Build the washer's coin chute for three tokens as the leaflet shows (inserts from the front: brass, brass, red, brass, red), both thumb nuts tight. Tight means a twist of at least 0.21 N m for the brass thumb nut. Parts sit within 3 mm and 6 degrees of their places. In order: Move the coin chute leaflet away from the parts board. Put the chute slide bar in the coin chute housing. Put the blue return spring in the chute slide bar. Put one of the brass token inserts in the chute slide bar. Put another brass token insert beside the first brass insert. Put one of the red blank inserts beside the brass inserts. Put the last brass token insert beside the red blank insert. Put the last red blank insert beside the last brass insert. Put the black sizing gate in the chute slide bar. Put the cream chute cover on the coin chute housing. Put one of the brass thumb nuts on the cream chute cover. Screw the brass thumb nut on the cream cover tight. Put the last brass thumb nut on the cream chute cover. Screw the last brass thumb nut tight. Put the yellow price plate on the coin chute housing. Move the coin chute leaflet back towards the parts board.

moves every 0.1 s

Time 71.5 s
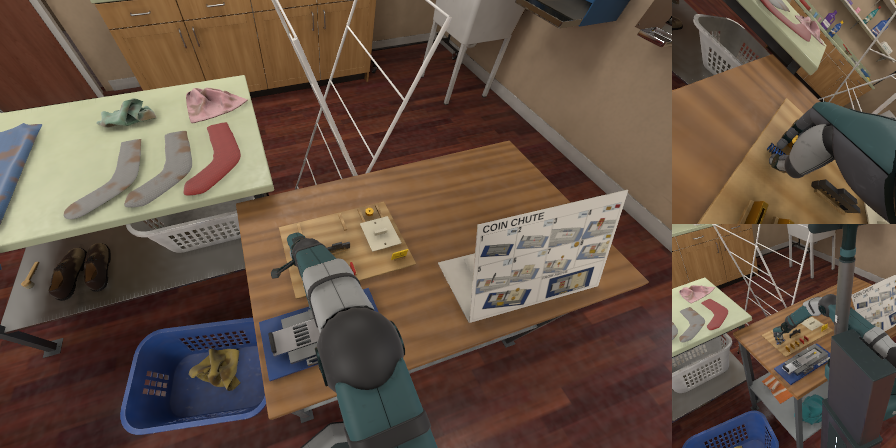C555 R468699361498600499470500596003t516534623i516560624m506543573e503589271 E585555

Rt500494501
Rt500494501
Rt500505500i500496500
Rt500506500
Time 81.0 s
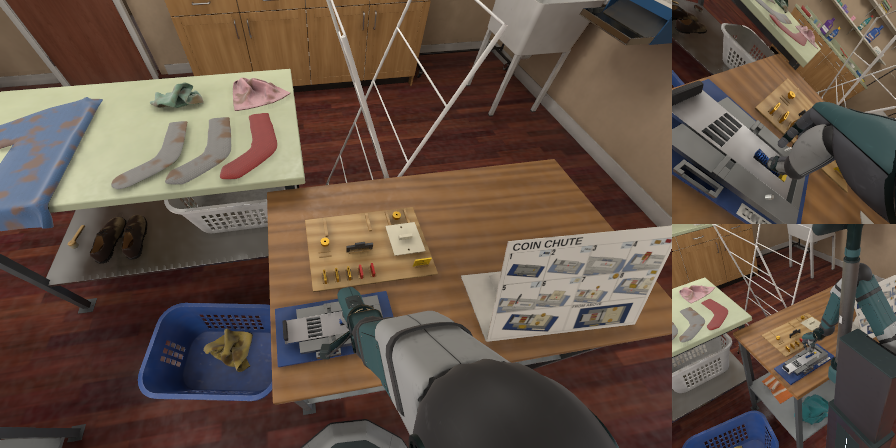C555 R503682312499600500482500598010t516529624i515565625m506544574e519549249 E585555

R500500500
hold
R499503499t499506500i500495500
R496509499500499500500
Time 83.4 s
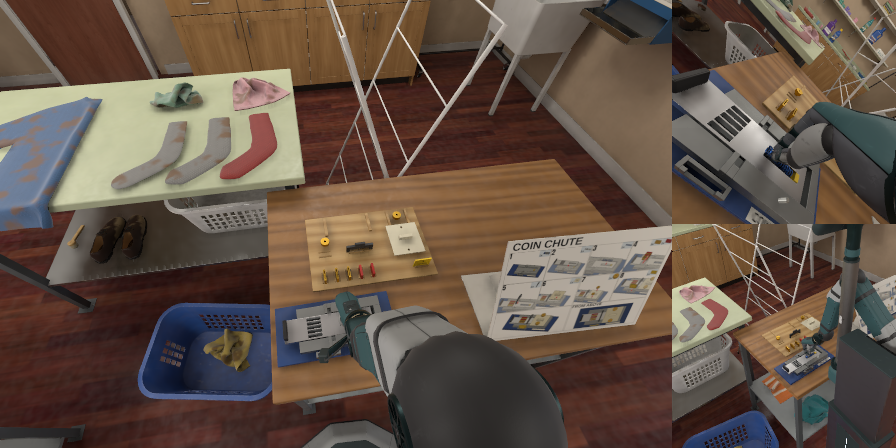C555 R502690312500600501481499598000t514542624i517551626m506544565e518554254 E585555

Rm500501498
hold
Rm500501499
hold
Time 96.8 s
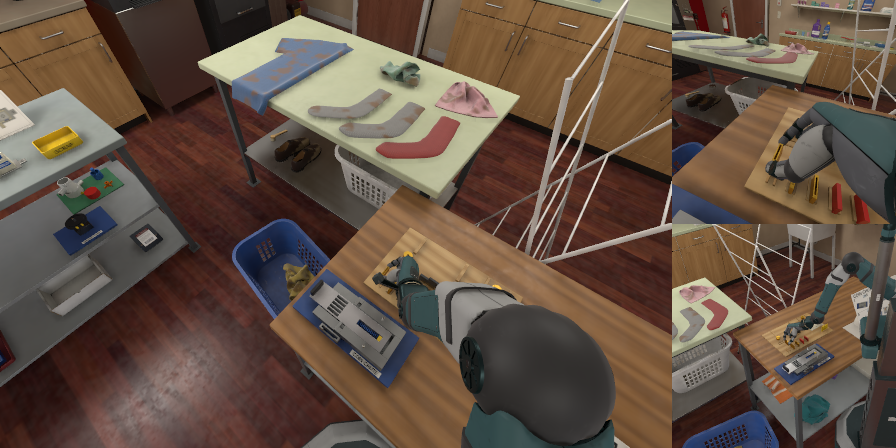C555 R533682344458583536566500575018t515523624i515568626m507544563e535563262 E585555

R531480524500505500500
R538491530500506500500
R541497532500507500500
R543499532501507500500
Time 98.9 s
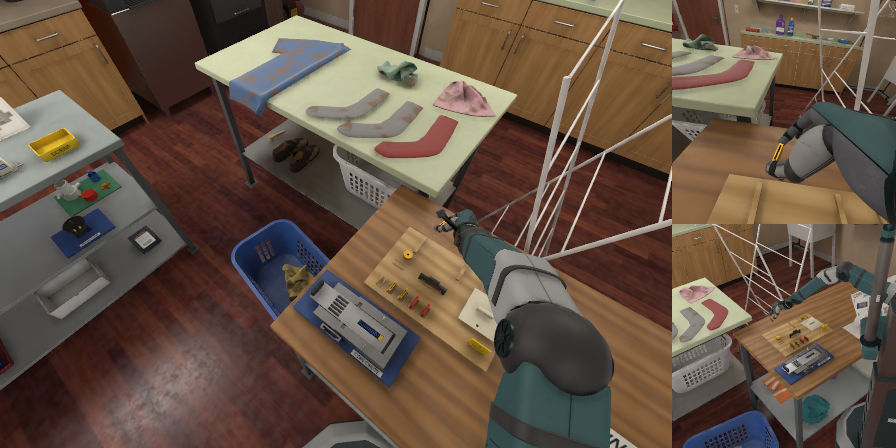C555 R577679378467583545580500559018t515523624i515568626m507544563e552582269 E585555

B478500486
B474500483
B469500480
R500500499 B466501477
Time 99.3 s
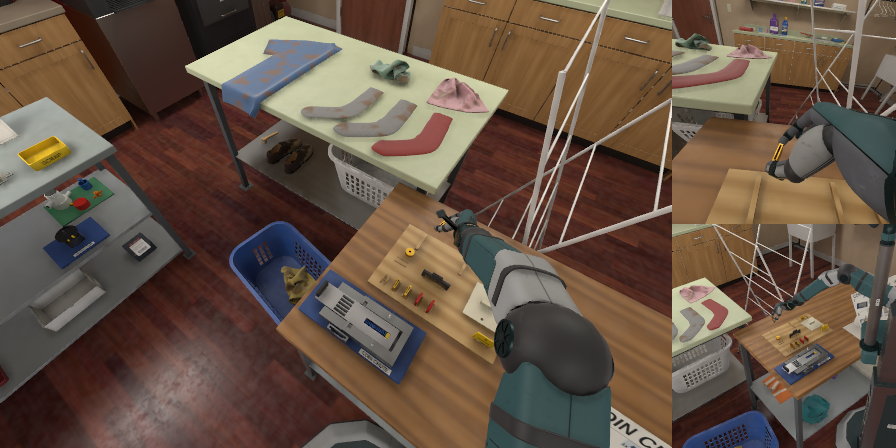C555 R577679378467583545580500559018t515523624i515568626m507544563e553582269 E585555

B462501474
B458501472
R500499500500500500500 B454501470
R500499500 B450502466
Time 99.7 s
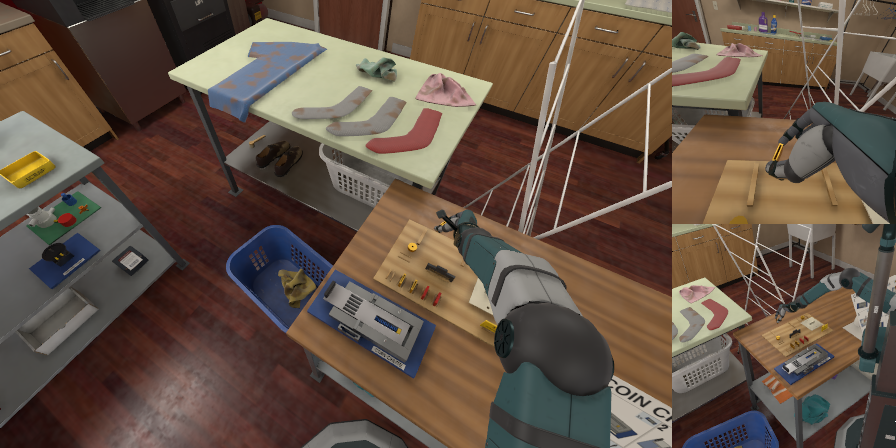C555 R577679378467583545580500559018t515523624i515568626m507544563e553582269 E585555

B447502463
B443502462
B441502461
B438502458
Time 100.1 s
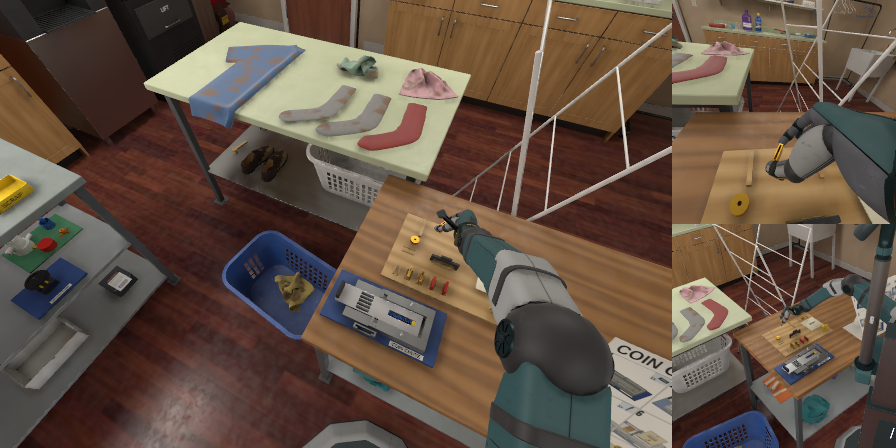C555 R577679378467583545580500559018t515523624i515568626m507544563e553582269 E585555

B435503456
B432503454
B431503453
R500500500 B429503453
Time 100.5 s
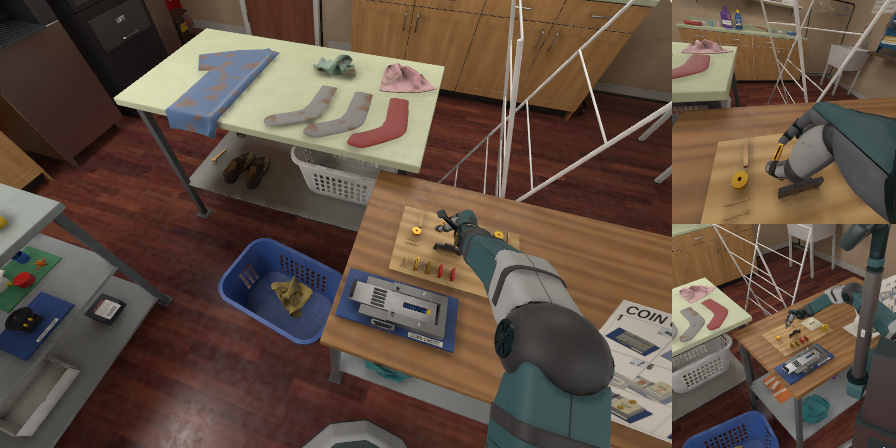C555 R577679378467583545580500559018t515523624i515568626m507544563e551582269 E585555

B427503451
B425504450
B423504447
B423504448
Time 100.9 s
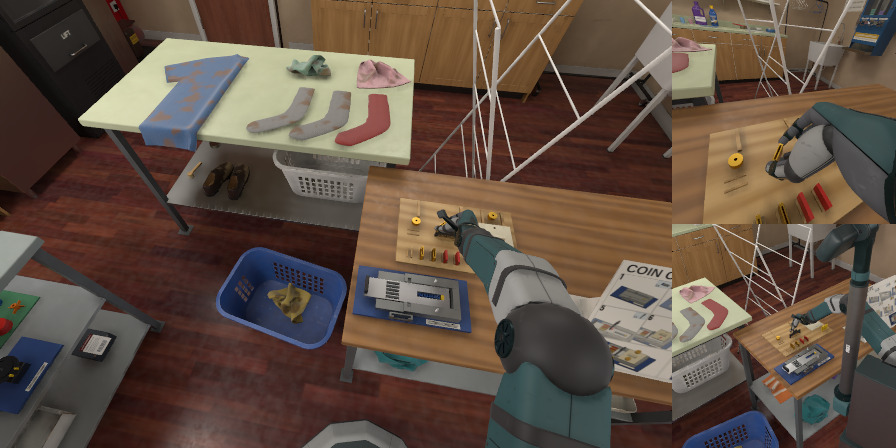C555 R577679378467583545580500559018t515523624i515568626m507544563e553582270 E585555

B422504449
B421504447
B421504447
B421504447
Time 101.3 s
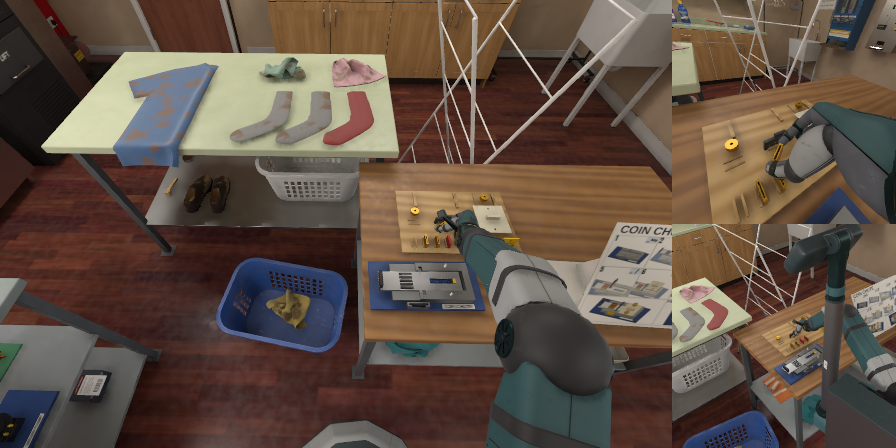C555 R577679378467583545580500559018t515523624i515568626m507544563e553582270 E585555

B421504448
B422504448
B423504448
B424504449
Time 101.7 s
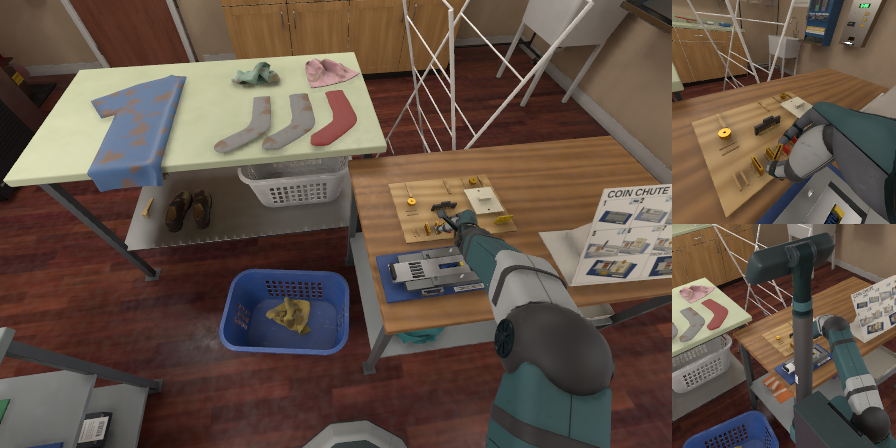C555 R577679378467583545580500559018t515523624i515568626m507544563e553582270 E585555

B424504449
B426504451
B428504452
B430504454
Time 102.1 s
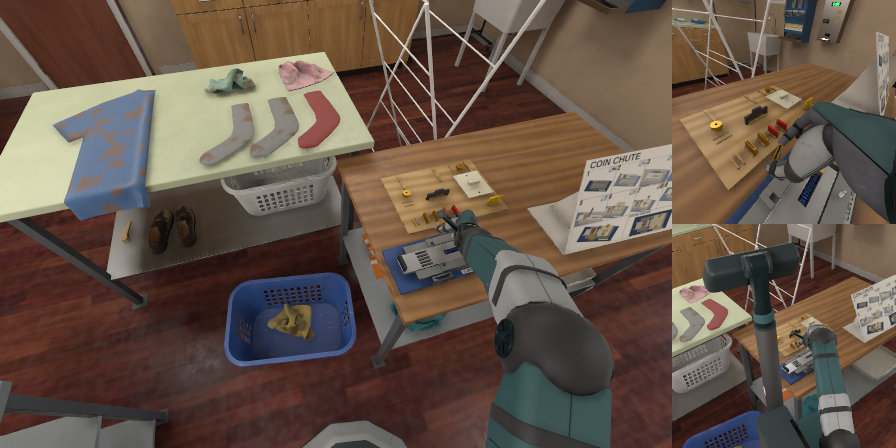C555 R577679378467583545580500559018t515523624i515568626m507544563e553582270 E585555

B432503456
B435503458
B437503459
B440503460
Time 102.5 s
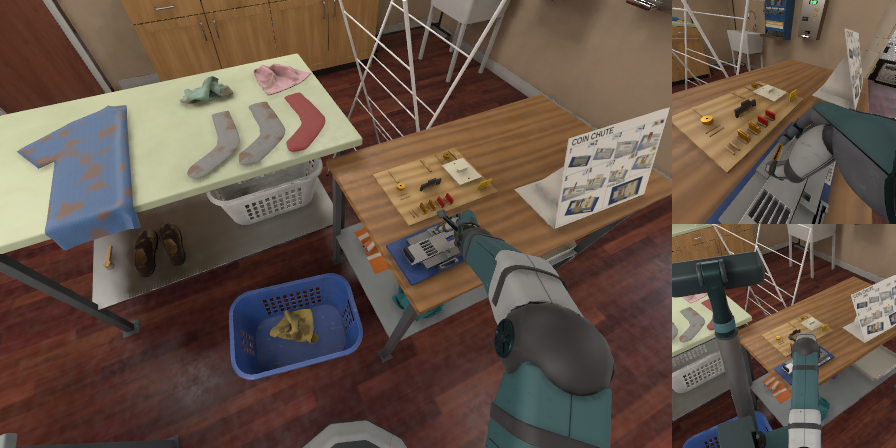C555 R578679378467583545580500559018t515523624i515568626m507544563e553582269 E585555

B443503464
B446502466
B450502470
B453502471
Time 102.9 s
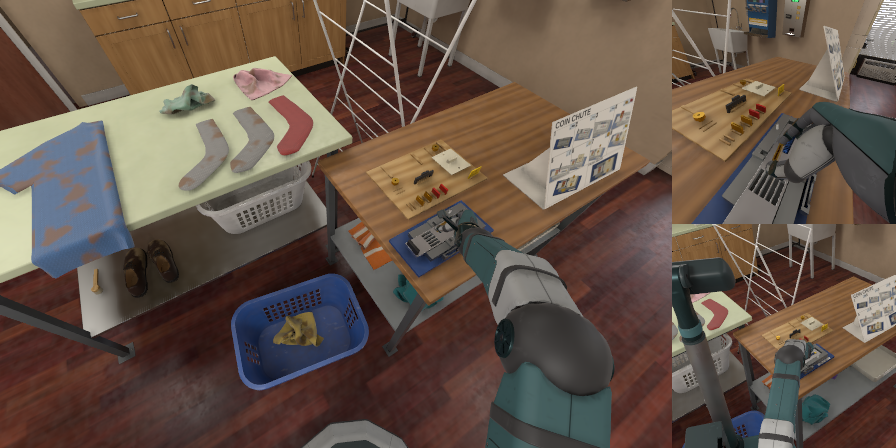C555 R577679378467583545580500559018t515523624i515568626m507544563e553582269 E585555

B457501474
R500500500 B461501478
Rt500516496i502484495 B465501479
B469501481
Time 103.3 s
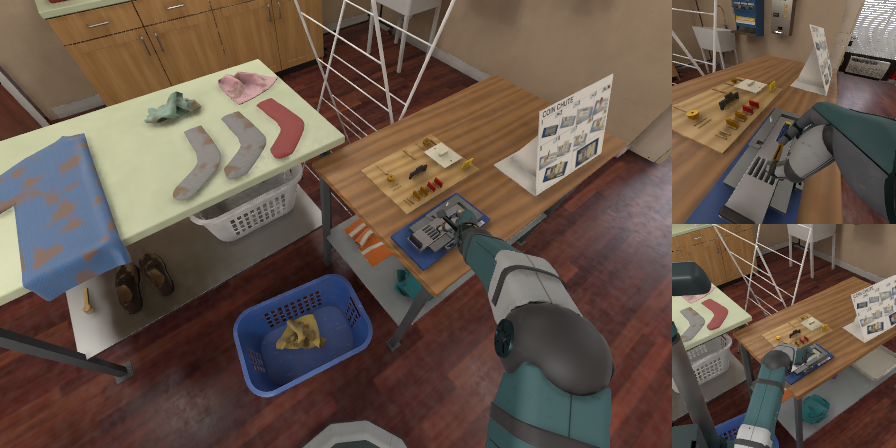C555 R577679378467583545580500559018t515523624i515568626m507544563e553582269 E585555

R500500500 B473500485
B477500489
B481500490
B486500491
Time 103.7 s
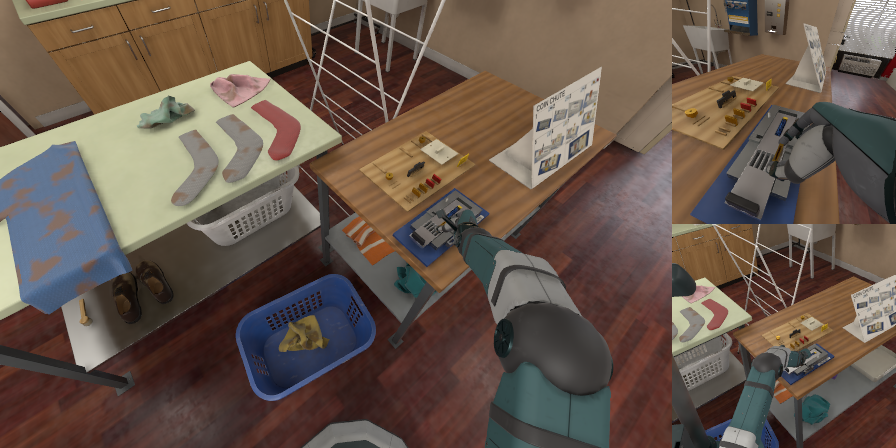C555 R577679378467583545580500559018t514523624i515568625m507544563e553582269 E585555

B491500493
B495500496
hold
hold
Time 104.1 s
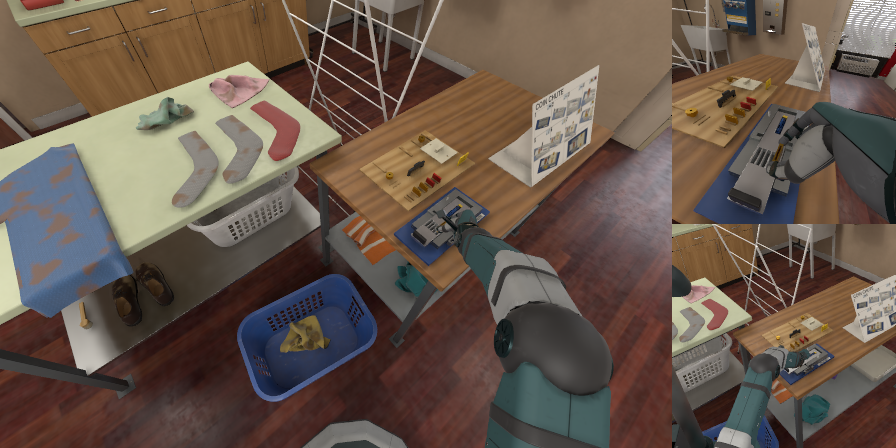C555 R577679378467583545580500559018t514523624i515568625m507544563e553582269 E585555

Rt502516497
hold
hold
Rt503517496
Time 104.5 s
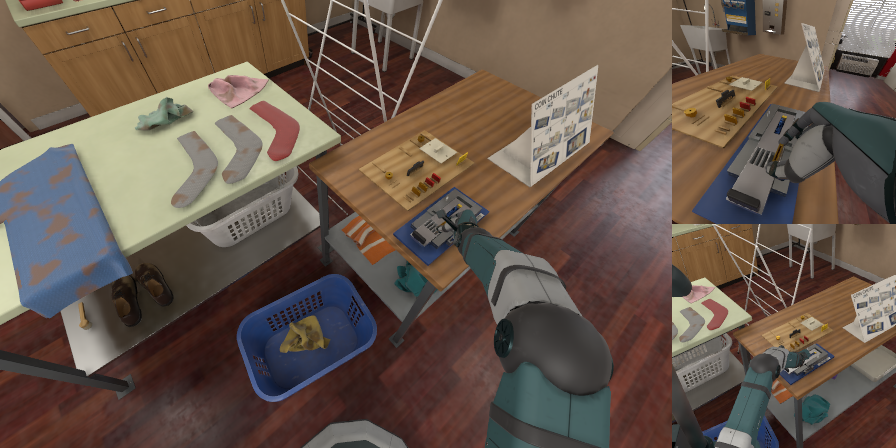C555 R577679379467583545580500559019t514523625i515568625m507544563e553582269 E585555

hold
hold
R502499505498498499500
R504501510497497497500
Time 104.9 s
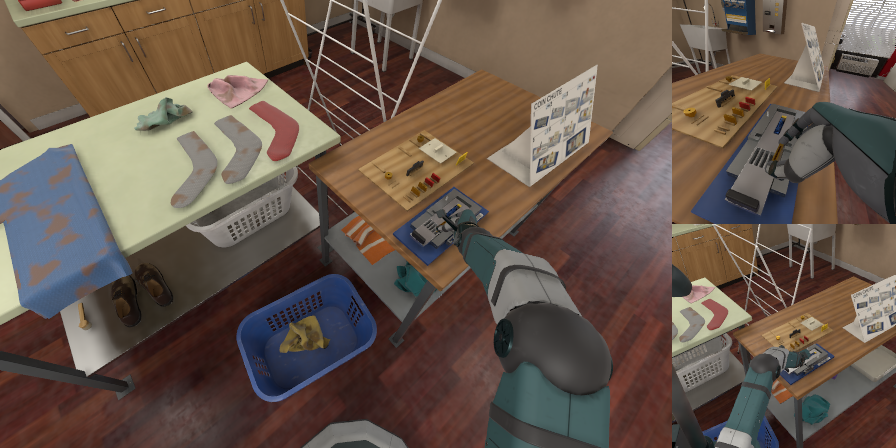C555 R577679379467584544580500560019t515523625i515568625m507544563e553583270 E585555

R504509512496496497500
R504518510497497497500
R502520506498498498500
R501517501
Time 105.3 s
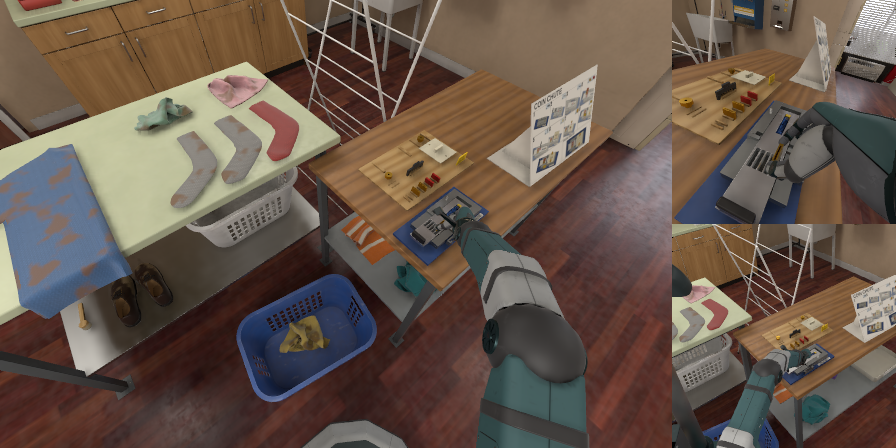C555 R579685383468587538577500564019t515523625i515568625m507544563e554592272 E585555

R500509499
hold
hold
hold
R500501500
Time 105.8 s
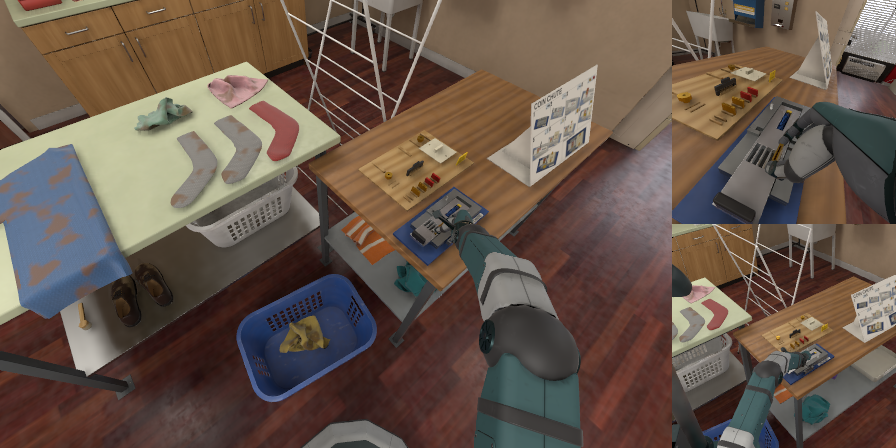C555 R579687383468587538577500564019t515523625i515568625m507544563e554593273 E585555

R500502500
R500502500
R500502499
R500503499
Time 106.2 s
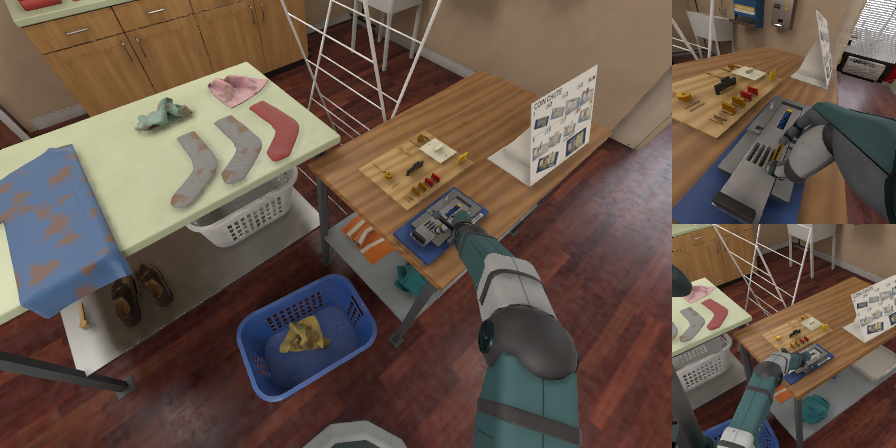C555 R579688383468587538577500564019t515523625i515568625m507544563e554594273 E585555

R500503499
R500503500
R500504500
R500505500
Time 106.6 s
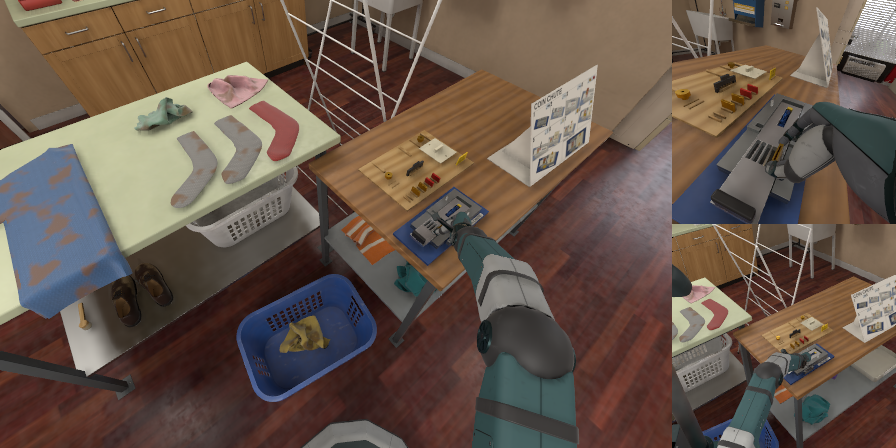C555 R579690383468587538577500564019t515523625i515568625m507544563e554595273 E585555

R501504499
R501502499t500517496
hold
hold
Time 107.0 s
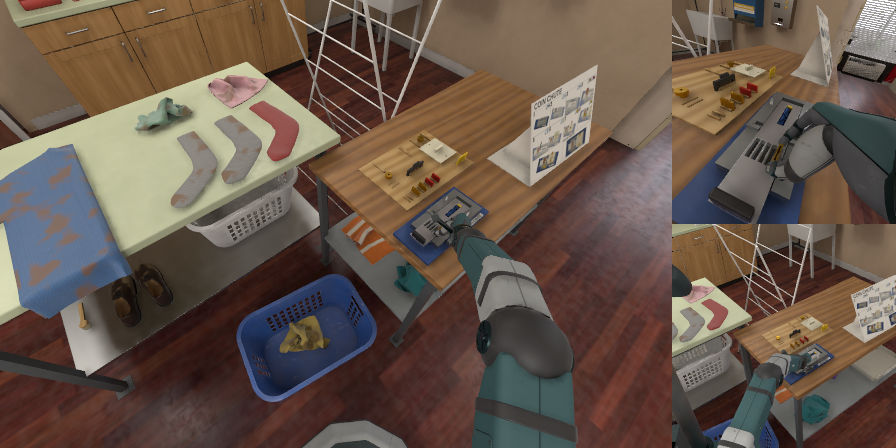C555 R579691383468587538577500564018t514523625i515568625m507544563e554596273 E585555

Rt501513497i502488497
Rt501504499i501496499
Rt500499500i500501500
Rt500497500i499503500
Rt500495500i500505500
Rt501493500i500508500m500499505
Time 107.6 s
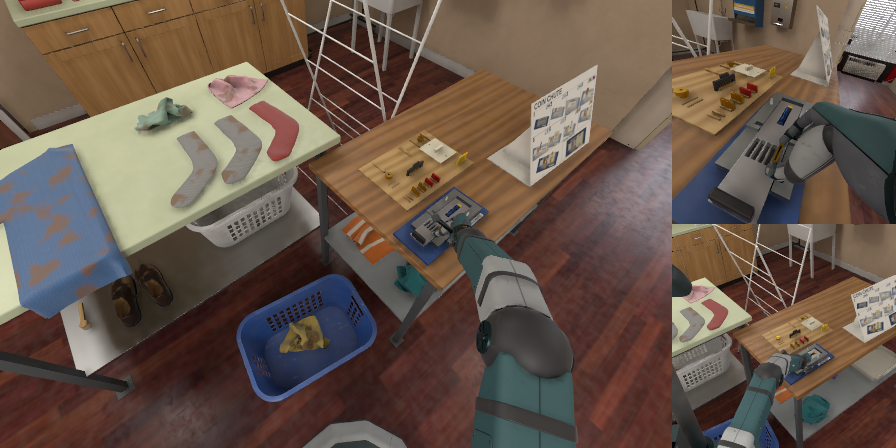C555 R579691383468587538577500564023t514520625i515571625m507544563e554596273 E585555

Rt501496500i501506500m500500506
Rt501499500i500503500m500500506
Rt500501500m500500506
Rm500499505
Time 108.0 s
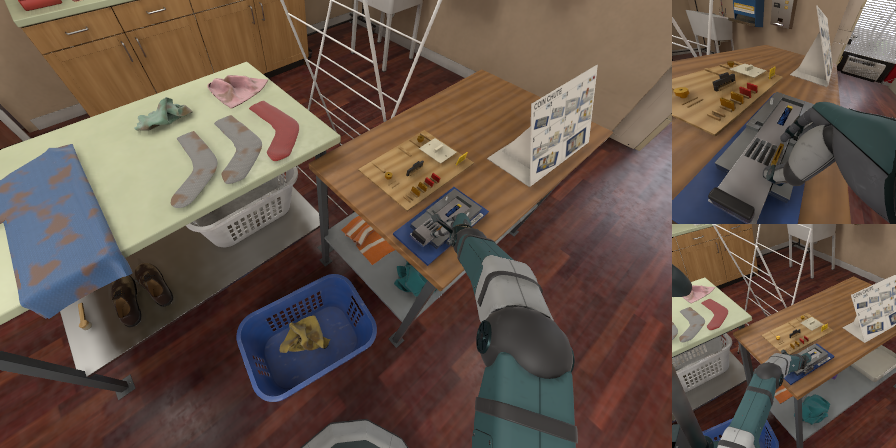C555 R579691383468587538577500564030t515516625i515577625m507544570e554596273 E585555

hold
hold
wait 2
R500499500
R500492500
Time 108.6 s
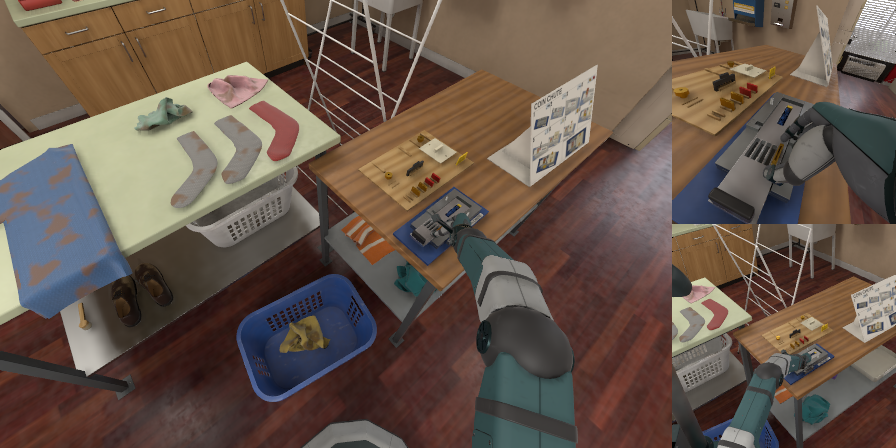C555 R579691383468587538577500564029t515516625i515577625m507543574e554596273 E585555

R498483500
R488478500500499500500
R476479500501497500500
R461486501501495501500
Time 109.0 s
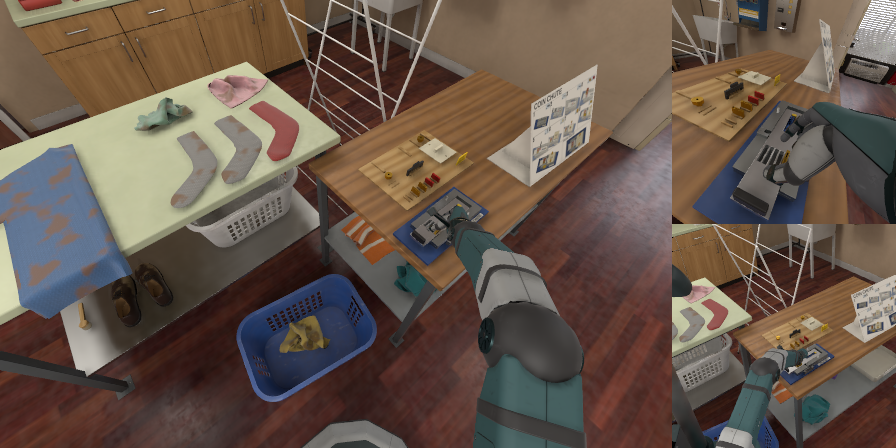C555 R573683383467586538575499566029t515516625i515577625m507543574e552589272 E585555

R450495502501494501500
R443500502501493502500
R442500501501493502500
R442500500502493502500
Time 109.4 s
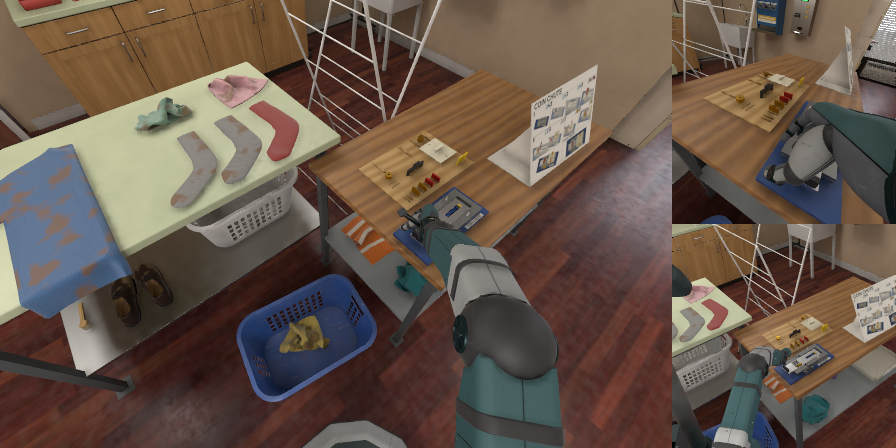C555 R550682384462585536569500573029t515516625i515577625m507543574e543585273 E585555

R442500499502493502500
R442500497501493502500
R442500496501493502500
R441500493501493502500
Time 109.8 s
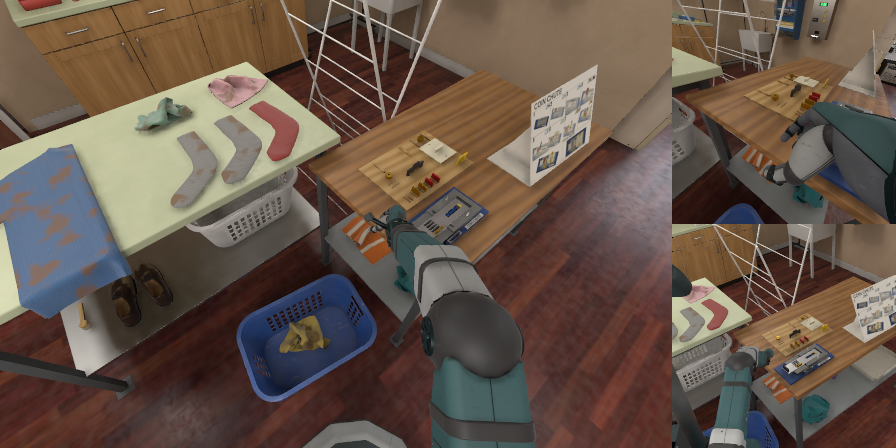C555 R526682382456583534561500579029t515516625i515577625m507543574e533583273 E585555

R442499492501493502500t500499500i500501500
R443500490501493502500
R443500489501492502500
R443500487501492502500
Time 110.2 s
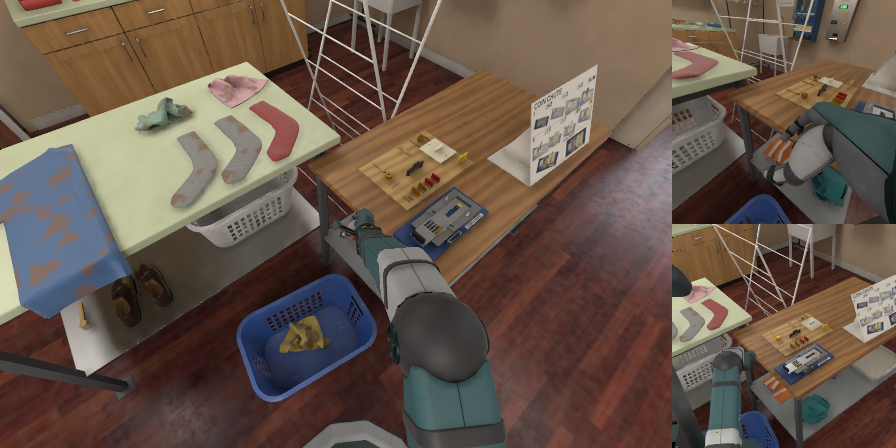C555 R503682378451582530553500585030t515516625i515578625m507543574e523581272 E585555

R444500487501493502500
R453500489501494502500
R465500492501495501500
R480499496
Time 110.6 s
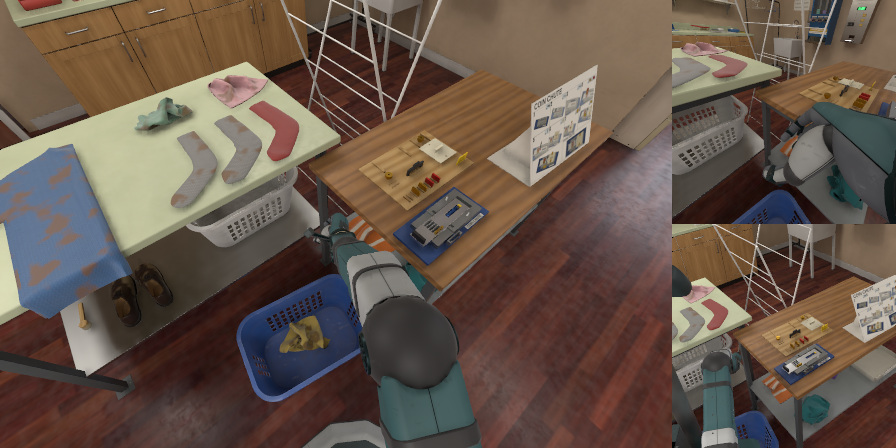C555 R485682374447581527545500589030t515516625i515578625m507543574e515581271 E585555

hold
hold
hold
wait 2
B502500501
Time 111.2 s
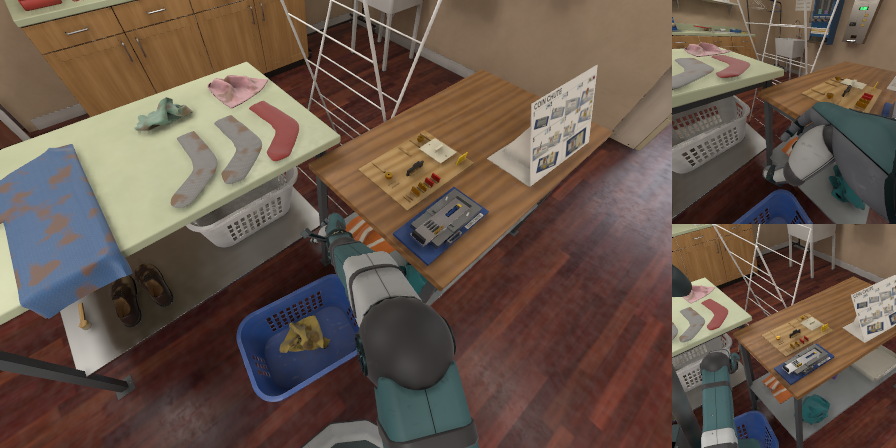C555 R484682374447580527545500589030t515516625i515578625m507543574e514581271 E585555

B505500503
B510500505
B514500507
B518500509
